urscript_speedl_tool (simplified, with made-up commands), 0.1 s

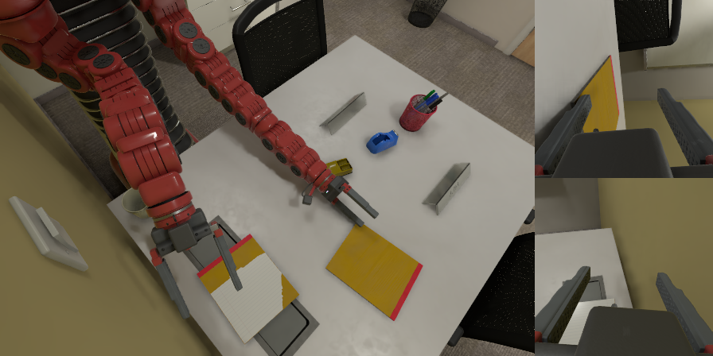R -70 516 62, 38 57 -73, -89 -1 -46, 80. L 308 766 297, 72 12 -69, 9 -99 -8, 80. Camera 825, 4 88 48, 100 -4 0

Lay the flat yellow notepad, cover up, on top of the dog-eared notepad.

right: speedl(in_tool([0.000, 0.000, 0.000, 0.00, 0.00, 0.00]), a=5)
right: rq_move(0)
left: speedl(in_tool([0.007, -0.008, -0.003, 0.00, 0.00, 0.00]), a=5)
left: rq_move(0)
